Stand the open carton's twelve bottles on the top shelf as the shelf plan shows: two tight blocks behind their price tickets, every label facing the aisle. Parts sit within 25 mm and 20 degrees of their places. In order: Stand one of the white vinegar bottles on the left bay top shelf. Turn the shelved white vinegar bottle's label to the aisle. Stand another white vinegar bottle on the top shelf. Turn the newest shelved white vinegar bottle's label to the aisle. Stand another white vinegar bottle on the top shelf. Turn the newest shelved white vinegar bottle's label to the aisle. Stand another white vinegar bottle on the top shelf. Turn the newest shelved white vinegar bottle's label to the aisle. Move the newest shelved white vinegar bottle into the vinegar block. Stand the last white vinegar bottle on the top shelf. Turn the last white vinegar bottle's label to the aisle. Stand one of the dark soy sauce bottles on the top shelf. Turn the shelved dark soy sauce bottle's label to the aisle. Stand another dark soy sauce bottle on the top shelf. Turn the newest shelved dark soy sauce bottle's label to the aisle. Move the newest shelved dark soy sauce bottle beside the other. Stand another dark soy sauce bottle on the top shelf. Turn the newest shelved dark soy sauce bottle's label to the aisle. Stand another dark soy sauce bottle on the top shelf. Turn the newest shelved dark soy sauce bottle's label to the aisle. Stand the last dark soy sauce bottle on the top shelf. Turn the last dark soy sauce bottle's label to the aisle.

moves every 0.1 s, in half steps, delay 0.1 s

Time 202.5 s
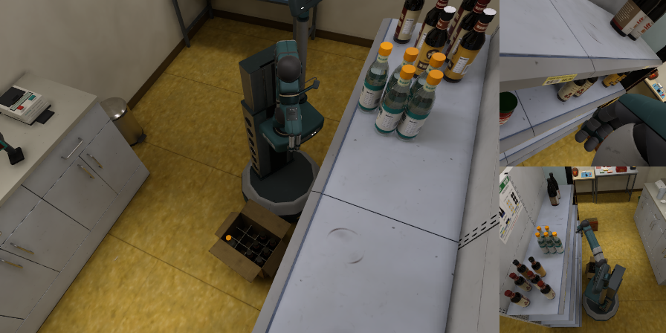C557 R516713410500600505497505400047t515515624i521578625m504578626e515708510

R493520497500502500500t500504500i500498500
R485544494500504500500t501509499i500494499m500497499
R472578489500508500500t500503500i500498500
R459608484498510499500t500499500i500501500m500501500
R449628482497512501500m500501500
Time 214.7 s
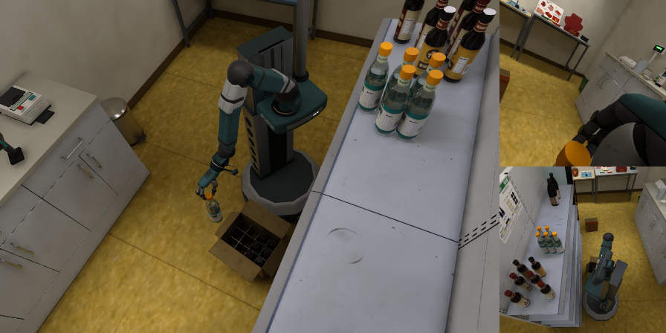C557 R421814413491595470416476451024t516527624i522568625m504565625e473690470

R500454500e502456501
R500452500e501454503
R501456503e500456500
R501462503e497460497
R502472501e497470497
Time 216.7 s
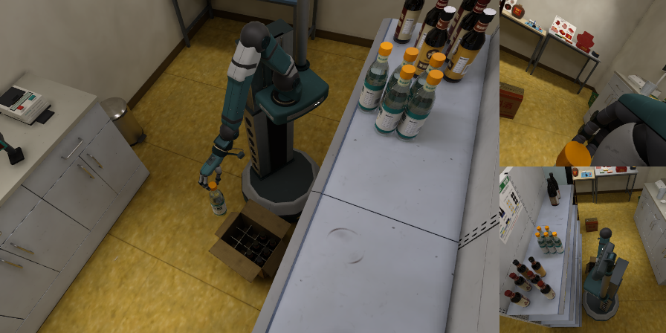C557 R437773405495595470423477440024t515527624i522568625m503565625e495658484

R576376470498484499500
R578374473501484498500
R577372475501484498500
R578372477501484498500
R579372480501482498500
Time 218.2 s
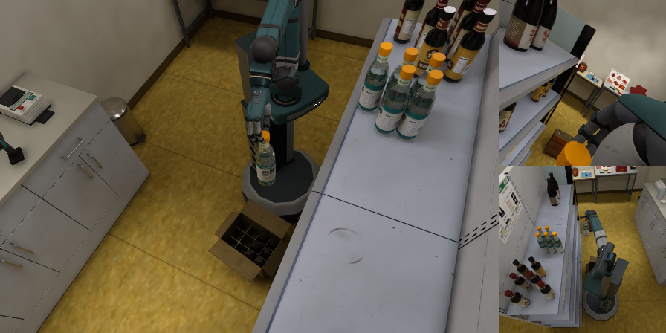C557 R495678395511596473457480412024t515527624i522568625m503565625e518652520

R584382510501480498500
R589396514501478498500
R596408519499478497500
R598426524499476497500
R598440528500476500500
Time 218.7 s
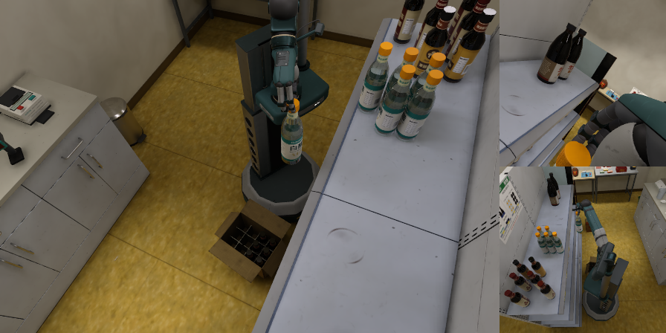C557 R515654398516596476471481406024t515527624i522568625m503565625e516652517

R599456533501474498500
R598468535501474498500
R597484538501474498500
R594494540499474497500
R586498539499476497500t505532487m501493498
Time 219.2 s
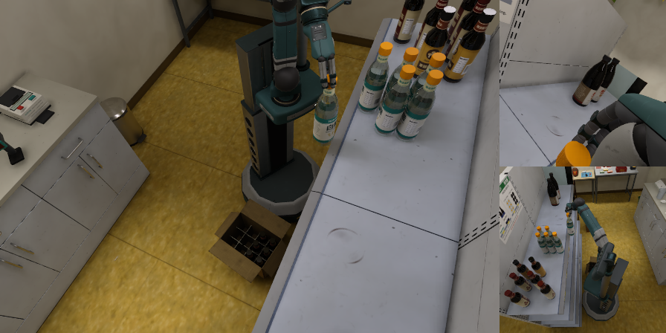C557 R541644407521596481495481402024t515527624i522568625m503565625e513652518

R580498536500476500500
R575500534500478500500
R570500530501480498500
R560498528501484498500
R552498525501486498500
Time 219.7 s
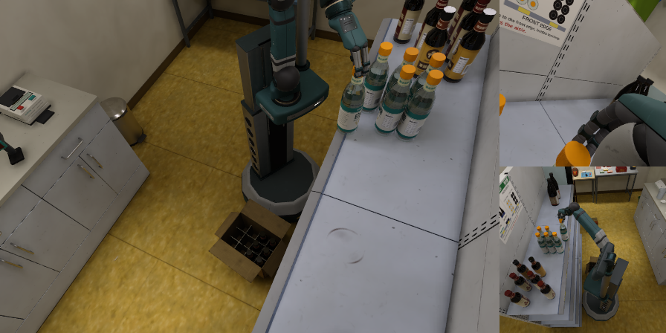C557 R559645416525596485514481403024t515527624i522568625m504565625e511652519

R543498521501488498500
R534496518498490499500
R525496512498492499500
R518496509
hold
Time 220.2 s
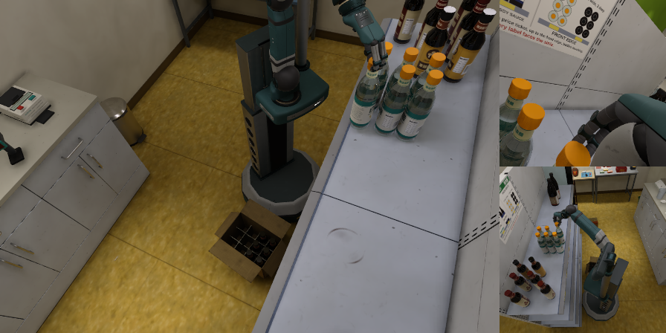C557 R568646420526596487523481405024t515527624i522568625m504565625e511652518

hold
R501494503500500500500
hold
hold
R500496504
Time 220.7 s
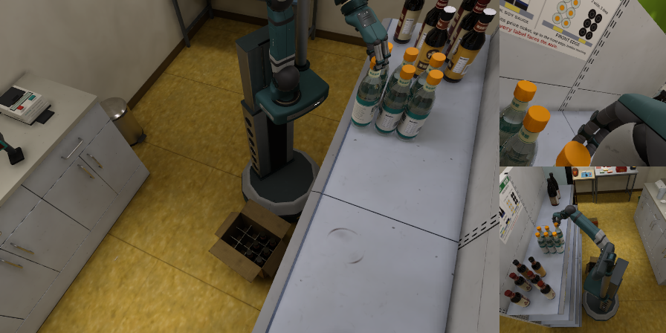C557 R569646420526596487524481405024t515527624i522568625m504565625e511652518

R502498505500498500500
R505502509500496500500
R509506510500496500500
R509506510500496500500
R507506509500496500500
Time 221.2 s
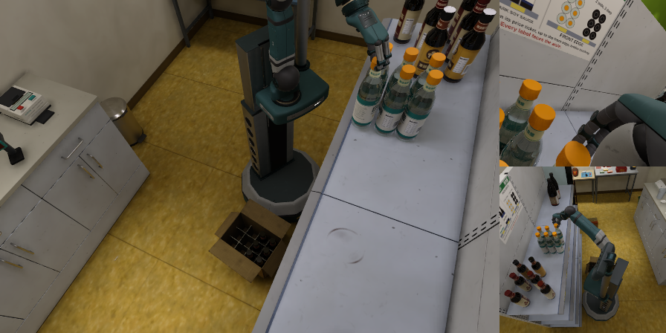C557 R570647421526596488526481405024t515527624i522568625m504565625e510652519

R506508507
R502508505500498500500
R500506504
R499502502
hold
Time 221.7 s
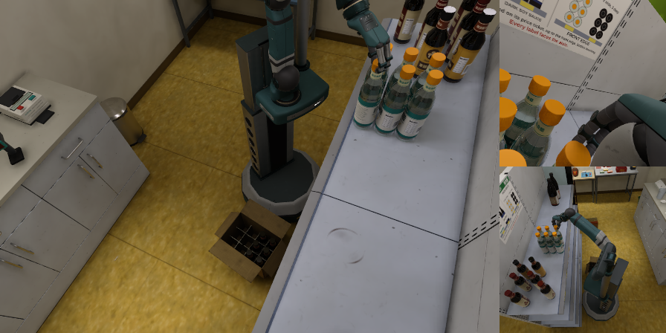C557 R572650423526596488528481406024t516527624i522568625m504565625e509653521

hold
R499496502
hold
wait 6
R500502500t503523493i498483495m501495498
R500506500t501507499i499495499m500498500
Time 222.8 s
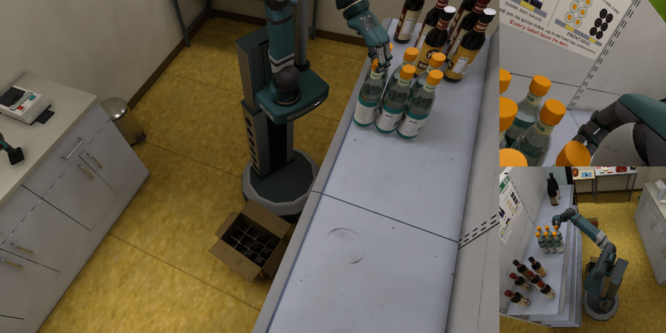C557 R572650423526596488528481406024t516527624i522568625m504565625e509653521

Rt500499500i500501500m500501500
Rt500497500i501503500m500503500
R501496498t500495500i500505500m500506500
R500484500501498503500t500484499i500515499m500516499
R499470502499492508500t500487500i499516499m500514500
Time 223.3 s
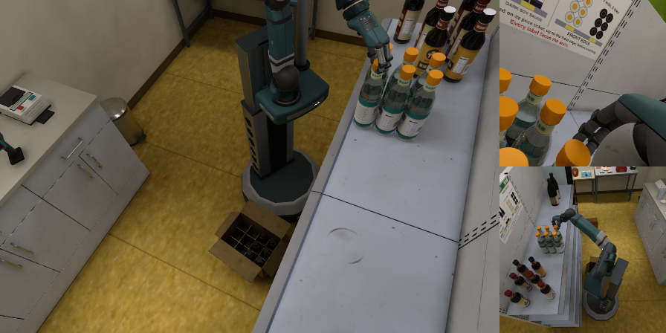C557 R572650423526596489528481406035t515522625i522574626m504570626e509652520

R500464504497484518500t500493500i499509499m500509500
R502470505496468533500i499499500m500502500
R503482508493454545500i500495501
R502492512493446551500
R501494513493444549500i500498500
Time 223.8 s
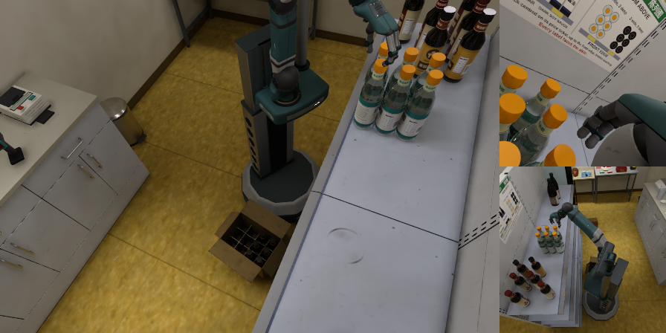C557 R571643424503599488556489418055t515512624i521583626m504582625e516652509

R502496512495454539500
R501498507496466526500
R500498504499482514500
R500498504
hold
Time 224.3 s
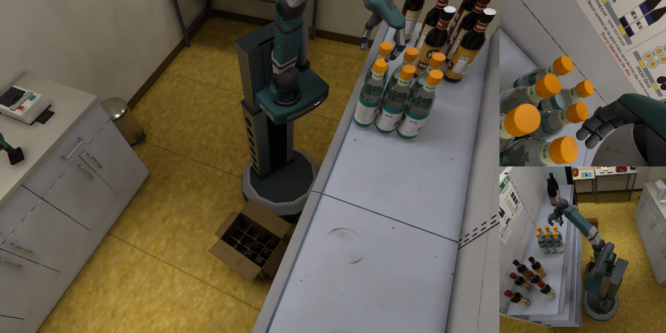C557 R570642426482597482580504440054t515512624i521581625m504582625e520652503

R500500500500500500500
R500500500
hold
R500492500e500492500
R500476500e500476500
R500460500e501462496
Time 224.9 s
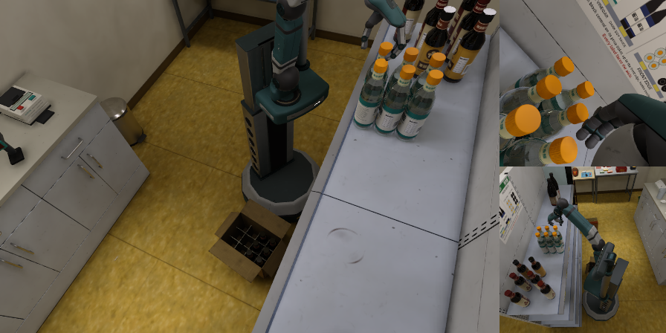C557 R570640426482597482580504440054t515512624i521581625m504582625e520650503

R500448500e506458491
R500448500e506458490
R500454500e501458496
R500458500e499458502
R500458500e499458502
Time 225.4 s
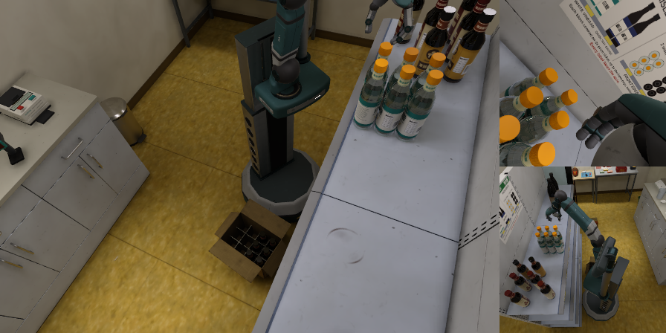C557 R570628426482597482580504440054t515512624i521581625m504582625e521641501

R500458500e500458500
R500464500e496458505
R500478500e491462512
hold
hold
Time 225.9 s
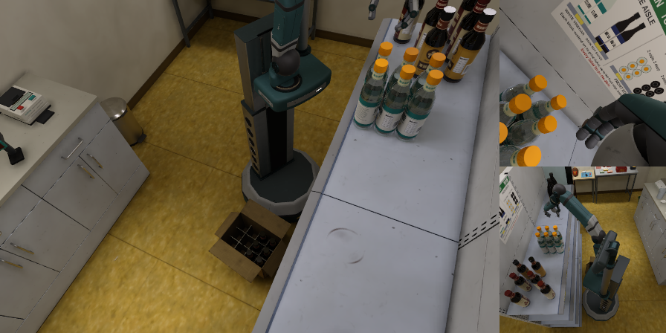C557 R570620426482597482580504440054t515512624i521581625m504582625e519629503

hold
hold
hold
R498510499
R498524499
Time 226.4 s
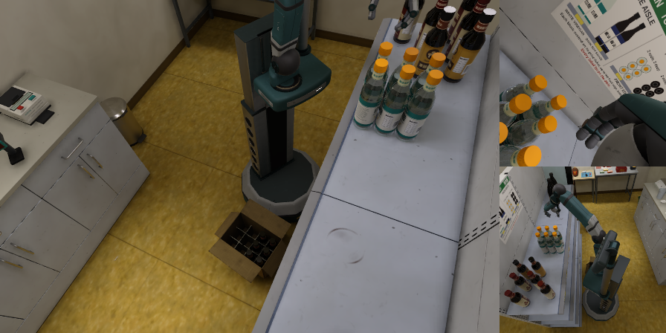C557 R570620426482597482580504440054t515512624i521581625m504582625e520630503

R500542500
R500554500
R500560500
R501556498504502501500
R506542491516510504500
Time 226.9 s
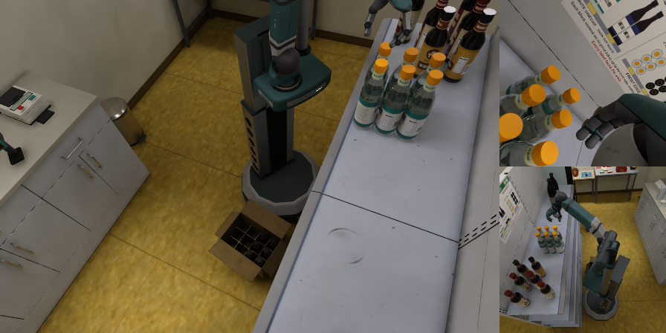C557 R570634426481597483579505440054t515512624i521581625m504581625e514629512

R513526484527518507500
R518514477536522508500
R517504474539528509500
R511500478538536508500
R507502483535542505500
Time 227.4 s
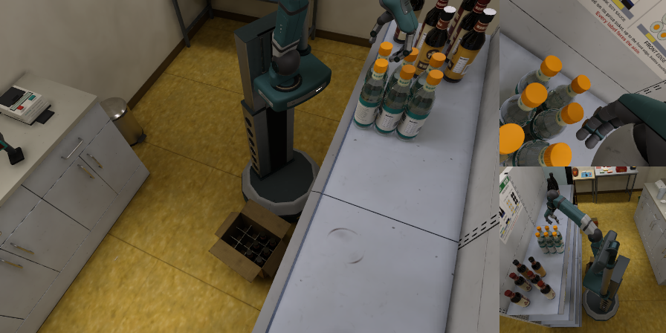C557 R573638422475595518563530428054t515512624i521581625m504582625e527632492

R502502490526540504500
R498500495518532503500
R498500499510518502500
hold
hold
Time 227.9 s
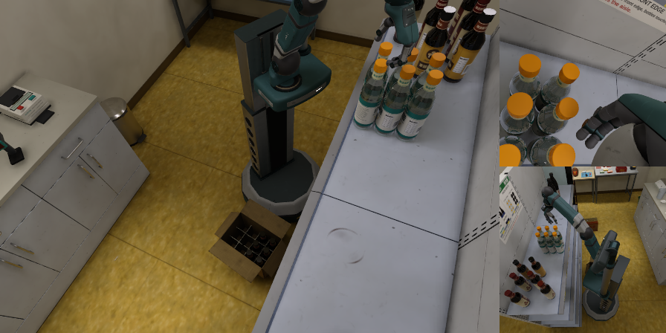C557 R574638422480591537545542421054t515512624i521581625m504582625e532636482

hold
R498516499506504502500
R499536497512508507500
R500552496518510509500
R502558494521510513500
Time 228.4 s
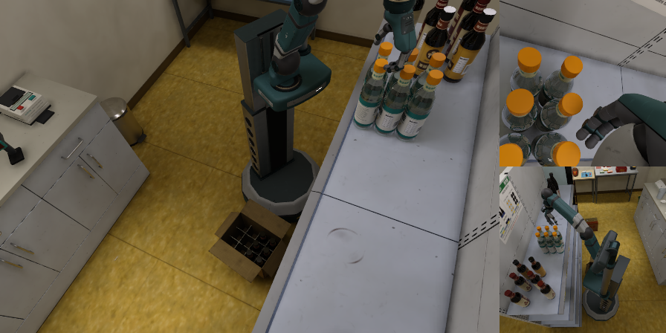C557 R574644422478587545539550423054t515512624i521581625m504582625e532636481

R501550496519506512500
R501536496514502508500
R500518500507500505500
hold
R500500500500500500500
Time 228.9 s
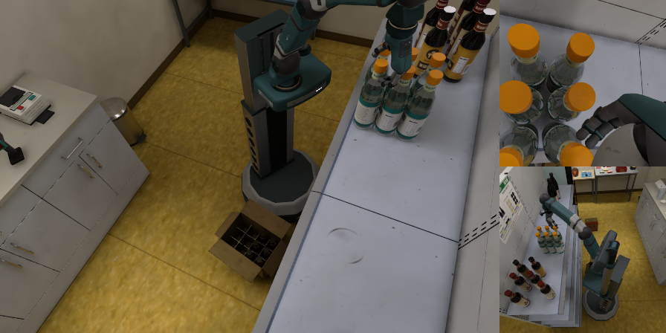C557 R574652421475580554534560428054t515512624i521581625m504582625e534637479

hold
Rt500506500i500494500m500494500
Rt500512500i500488500m500488500
Ri500488500m500488500
Rt500511500i500489500m500489500
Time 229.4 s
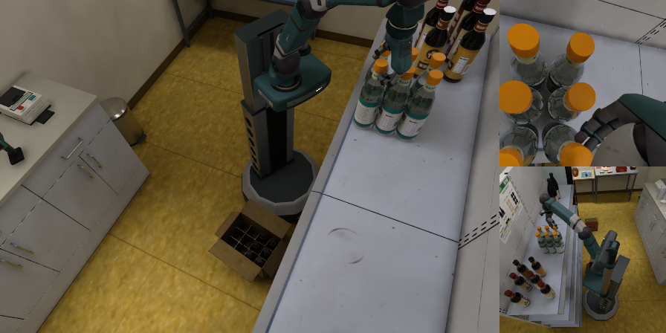C557 R574652421475580554534560427036t516520625i521573626m504571625e534637479

Rt500498500i500501500m500495500
Rt500504499i500498499m500500499
Rt500510498i500495499m500500499
Rt500515497i500491498m500498499
Rm500496499
R498500499500502500500t500514497i499489498m501494499
R498500499500506500500i499490498
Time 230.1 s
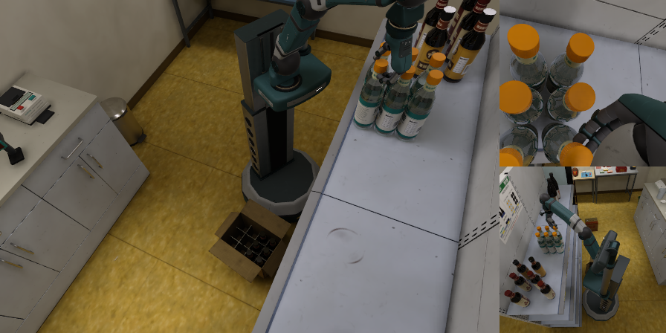C557 R574652421475580554534560427034t516521625i521571625m504570625e534637479

R498500499502520501500
R496500499502536501500m500495498
R494500500502554501500t501514497
R493500501502566501500t502514497
R491500501502572501500
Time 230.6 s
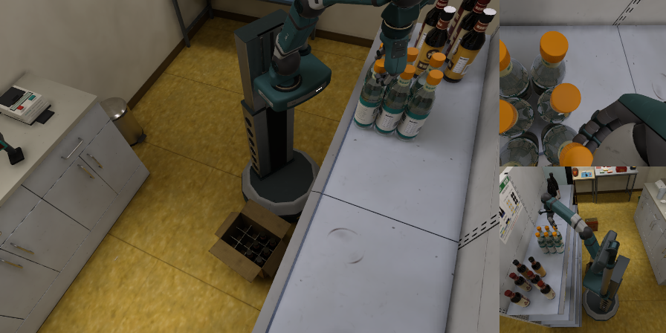C557 R574652421493580559510560420033t514521624i521570625m504570625e532636480

R491500501502574501500
R493500501502574501500
R494500504500574500500
R494500504500574500500
R493500506502574501500t502514497
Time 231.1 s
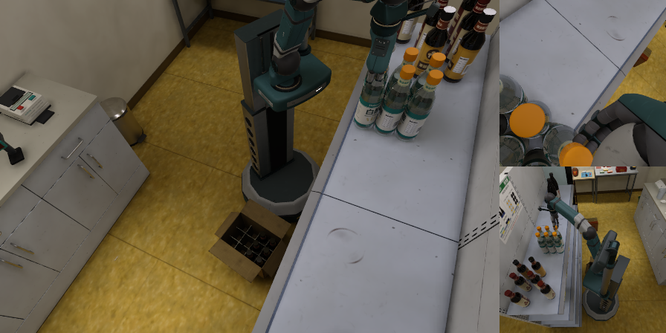C557 R573652421532580551458560432033t515521624i521570625m504569625e528634486

R494500504502572501500
R496500505502566501500
R498500506502550501500t503514497
R499500504500532500500
R499500502500516500500
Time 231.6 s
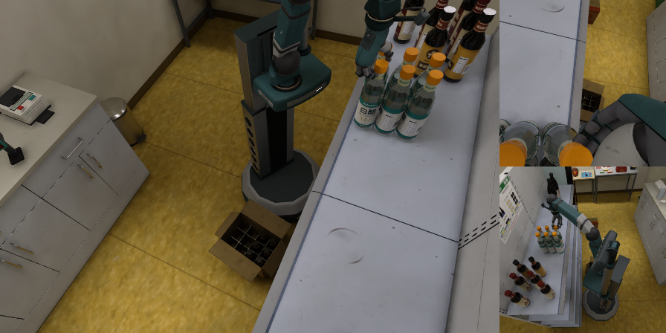C557 R573652421555580525428560466033t515521624i521570625m504569625e525632492

R500500500
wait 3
Rt501510499i499494499m500497500
Rt500503500i500498500m500499500
Rt500499500i500501500m500501500
Rt500497500i500503500m500504500
R499496502t500495500i500506500m500507500
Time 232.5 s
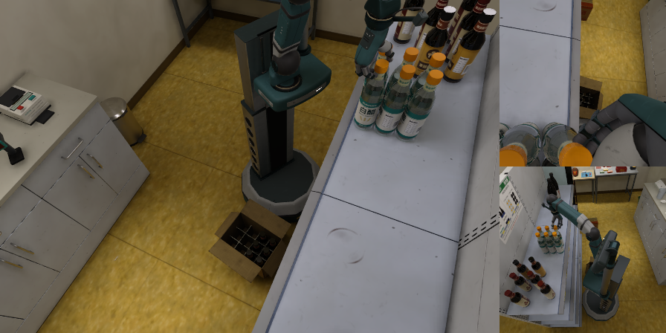C557 R573652421555580524427560468037t515518625i521572626m504570625e525632492

R499486502496500499500t500491499i500512499m500511500
R499468502491500494500t500494499i500509499
R499450502488500493500t500497500i500504500
R499444502486494492500
R500448500485486494500t500501500
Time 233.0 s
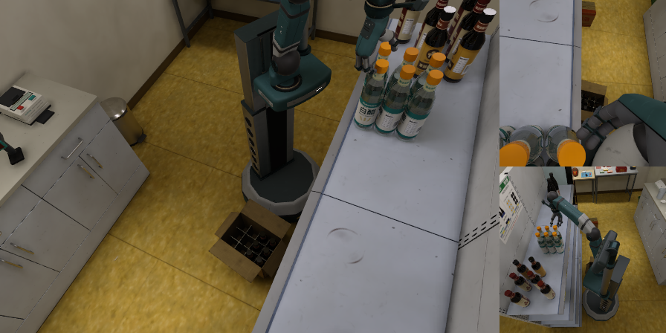C557 R573643422558579519430560462055t515511624i521582625m504581625e525632492

R501464496488466497500
R504482495490444503500
R507494494491430507500
R506498496490424509500
R505498498490422509500
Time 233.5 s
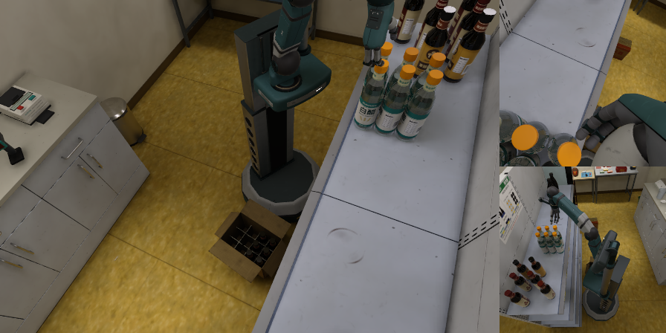C557 R573638421542583537457554427054t515512624i521581625m504581625e527633488

R507498499490422509500
R509500499492422510500
R509500499491422512500
R508500501489424511500
R507500503490426509500
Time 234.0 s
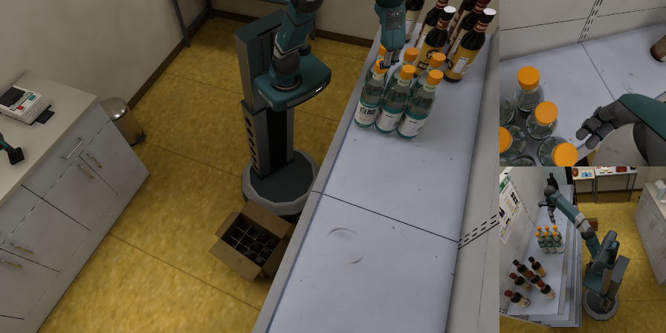C557 R573638421503589545512545411054t515512624i521581625m504581625e530635483

R507500505493440508500
R506500502495456507500
R504500501497478503500
hold
R499498502500500500500
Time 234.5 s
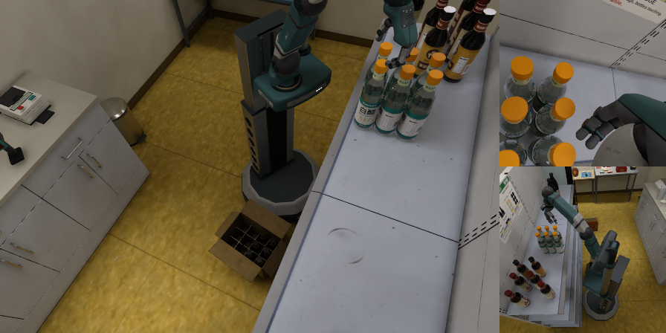C557 R574638421484591539539542418054t515512624i521581625m504581625e532636482

hold
hold
R501518498506506502500
R500538496513514505500
R500554494519520507500
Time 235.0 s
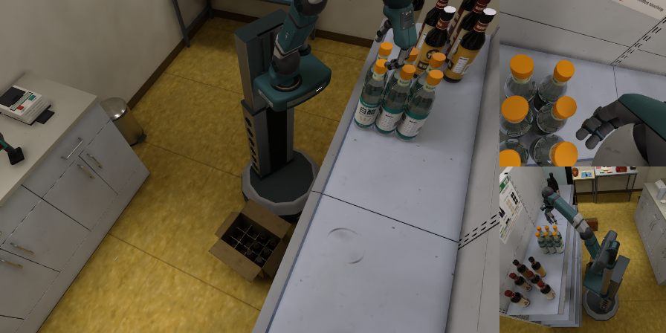C557 R574641421484589544535546419054t515512624i521581625m504581625e532636481

R501560492522520511500
R500550494520514510500
R501534496514506508500
R501518498
R499506502502500501500
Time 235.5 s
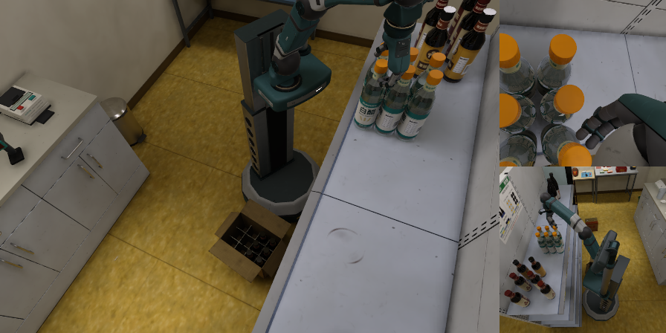C557 R574652420483580557523560423054t515512624i521581625m504581625e533637479

R499500502
hold
hold
hold
Rt500512500i500488500m501488500
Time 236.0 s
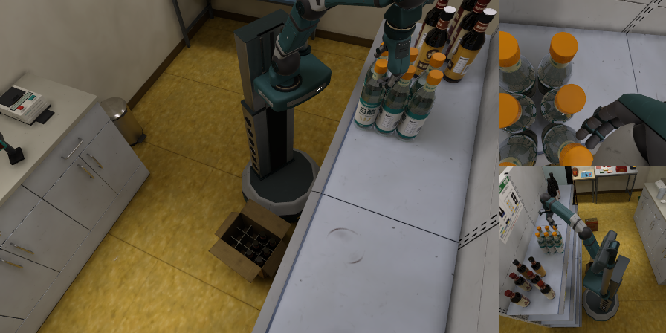C557 R574652421483580557522560423054t515512624i521581625m504581625e533637479

R500500500502500501500
Rt500511500i500488500m500488500
Rt500498500i499500500m500495500
Rt501501499i499498499m500501500
Rt501507499i499496499m500501500
Rt501512498i500492498m500499499
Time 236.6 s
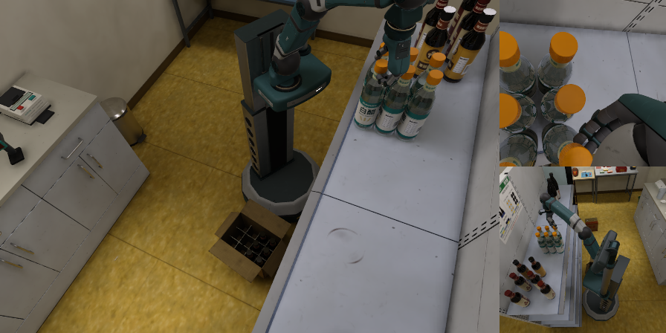C557 R574652421483580558522560423037t515519624i521572625m504570625e534638478

Rt501514497i500491498m500496498
Ri500491498
R498500499500504500500i500490498m500496499
R498500499500514500500
R496500499500528500500
R496500500502546501500t501513498
R493500501502560501500
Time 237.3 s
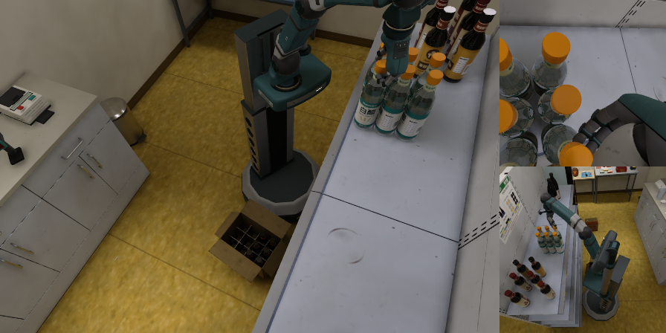C557 R574652420492580559511560421033t514521624i522571625m504568624e532637480

R493500501502568501500
R493500501500570500500
R493500501500572500500
R492500503502572501500
R494500504502572501500t503513497
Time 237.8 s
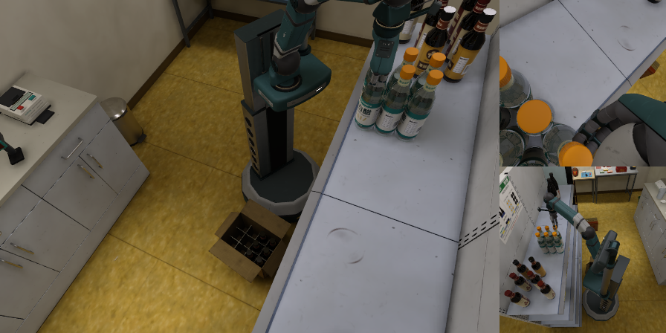C557 R574652421529580553462560429033t514521624i522571625m504568625e528634485

R494500504500572500500
R495500507500572500500
R497500507502570501500
R498500506502568501500
R498500506500562500500t503513498
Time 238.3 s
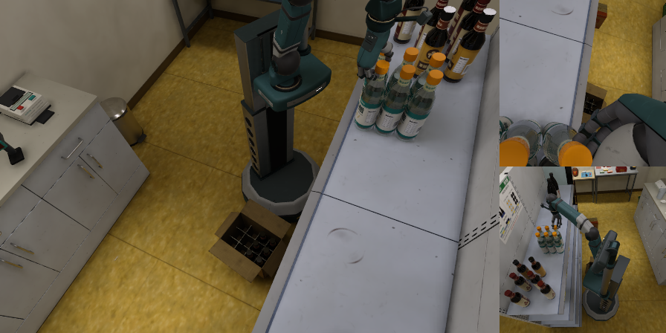C557 R574652421555580525427560467033t514521624i522571625m504568624e525632492

R498500506500548500500
R499500504500532500500
hold
R501500498500504500500
R500500500
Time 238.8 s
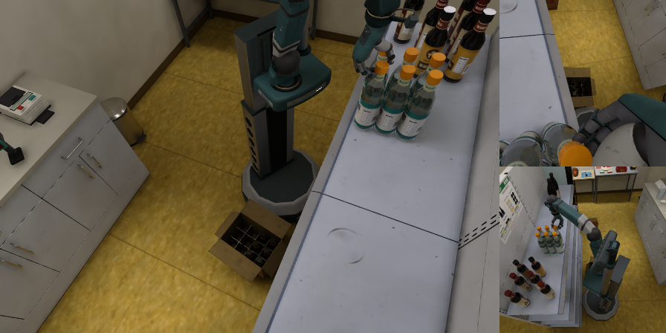C557 R573652421560580507421560491033t515521624i522571625m504568624e524631494

hold
Rt502510498i499493499m501499500
Rt501503500i499498500m500499500
Rt500499500i500501500m500501500
Rt500497500i500503500m500503500
Rt500495500i500505500m500506500
Rt500491500i500511500m500511501
R500496500t500493500i499508500m500510501
